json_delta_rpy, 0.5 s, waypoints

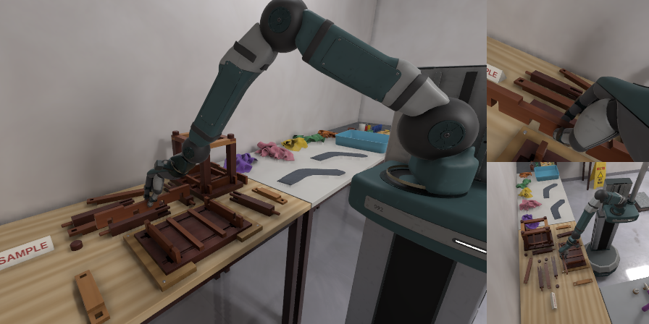R 454 -541 919, 41 -3 -91, 13 -99 9, 0, tips 16 36 124, 16 58 125, 7 45 62. Base. Camera 590 142 1267, -55 -77 -33, -81 58 0

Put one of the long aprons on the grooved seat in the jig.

{"arm": {"position": {"x": -0.1, "y": -0.1, "z": 0.3}, "rotation": {"roll": 0.0, "pitch": -0.1, "yaw": 0.0}, "thumb": {"thumb_x": 2.2, "thumb_y": 12.0, "thumb_z": -4.0}, "index": {"index_x": 1.3, "index_y": -11.1, "index_z": -3.7}, "middle": {"middle_x": 0.0, "middle_y": 0.0, "middle_z": -0.1}}, "base": {"forward": -67.3, "left": -0.8, "turn_left": 1.5}}
